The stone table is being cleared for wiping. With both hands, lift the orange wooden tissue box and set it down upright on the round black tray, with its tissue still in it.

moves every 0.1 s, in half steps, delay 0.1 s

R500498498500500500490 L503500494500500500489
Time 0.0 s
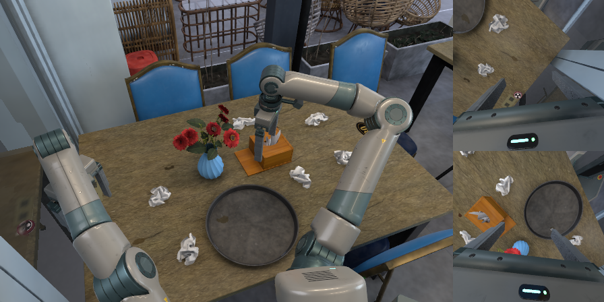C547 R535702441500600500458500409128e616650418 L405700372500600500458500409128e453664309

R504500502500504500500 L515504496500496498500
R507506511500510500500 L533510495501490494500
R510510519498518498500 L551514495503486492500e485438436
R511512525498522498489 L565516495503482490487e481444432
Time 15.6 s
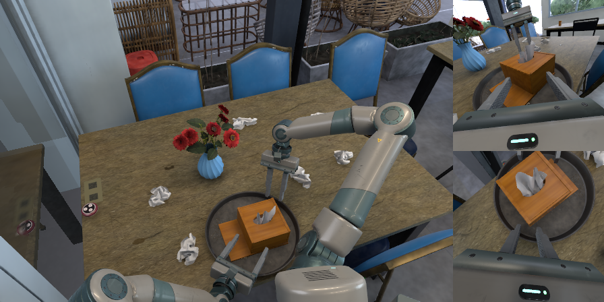C547 R547751425492592462411511545047e623655417 L523752377544528585589500454097e440672301

R515396526500500500538e516492478 L496400485e517406433
R512412519e517506490 L499414492
R507440511e512510497 L501442494
Re506510503 L500468496
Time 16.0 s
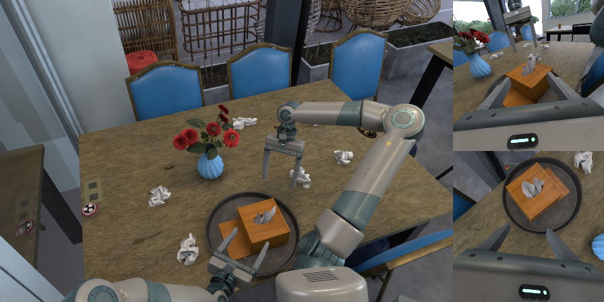C547 R550736429492592462411511545100e626653413 L522737374544528585589500454100e442657290

hold
hold
hold
R502498498
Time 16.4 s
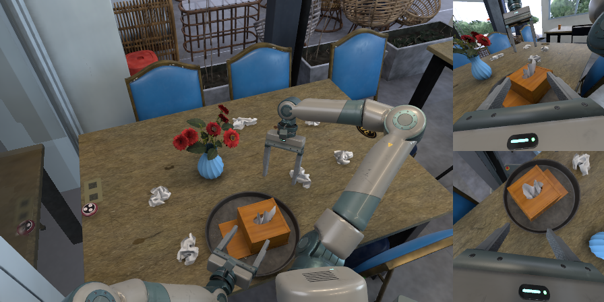C547 R550733430492592462412511545100e627654413 L522735374544528585589500454100e443653287

hold
hold
hold
hold
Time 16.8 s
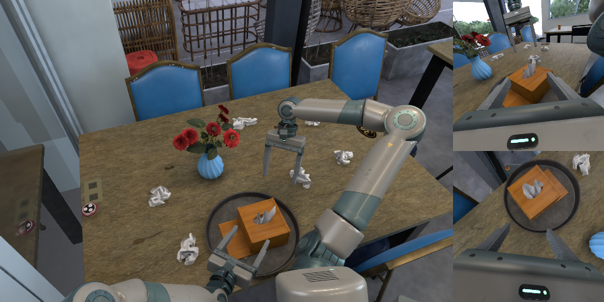C547 R550733430492592462412511545100e627654413 L522735374544528585589500454100e443654287

hold
hold
hold
hold
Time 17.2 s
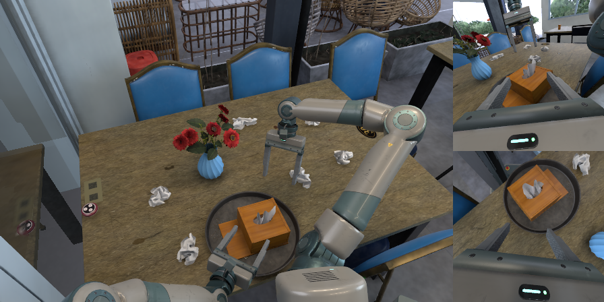C547 R550733430492592462412511545100e627654413 L522735374544528585589500454100e443654287

hold
hold
hold
hold
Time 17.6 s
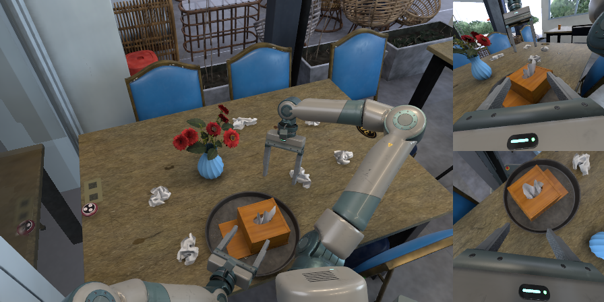C547 R550733430492592462412511545100e627654413 L522735374544528585589500454100e443654287

hold
hold
hold
hold
